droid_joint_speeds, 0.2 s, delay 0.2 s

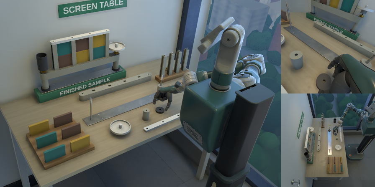R joints 72 64 -102 115 -129 28 -121, 475 -113 37, -10 36 -93, 95 30 1, 42, tips 15 8 125, 15 86 126, 6 43 74, -10 40 66, -22 39 60. Torso joints 639. Base. Camera -534 797 1073, 65 -49 -58, -56 -83 7

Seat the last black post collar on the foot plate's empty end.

[-0.09, -0.02, 0.04, -0.01, -0.17, 0.00, 0.08, 0.63, 0.000, 0.000, 0.000, 0.000, -0.009, 0.000, 0.000, 0.000, 0.000, 0.000, 0.000, 0.000, 0.000, 0.000, 0.000, 0.000, 0.000, 0.000, 0.00]
